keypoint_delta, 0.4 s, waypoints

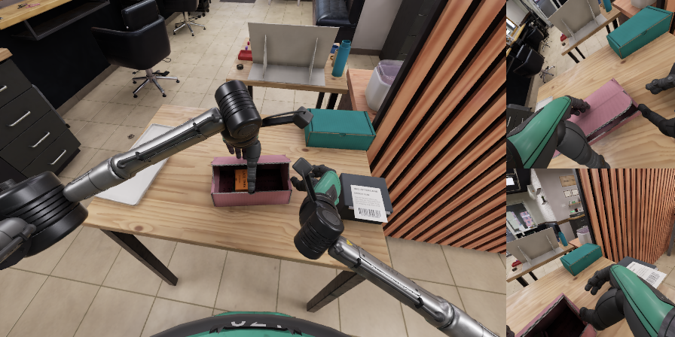R 124 435 335, -33 62 71, 89 -4 45, 30, tips 15 23 124, 23 68 126, 6 68 125, -10 41 61, -22 40 56. L -7 405 333, 2 98 -21, 5 -21 -98, 96, tips 15 12 123, 21 -106 124, 4 -107 125, -12 -107 122, -27 -101 104. Base. Head 1 48. Camera 571, 0 77 64, 100 0 0

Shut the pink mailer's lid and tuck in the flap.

R546486522474532438500515497t500485500i500518500m500518500r500500503l500500502 L500506499501498500501499499t500500499i500500500m500500500r500501500l499497498 B500500500
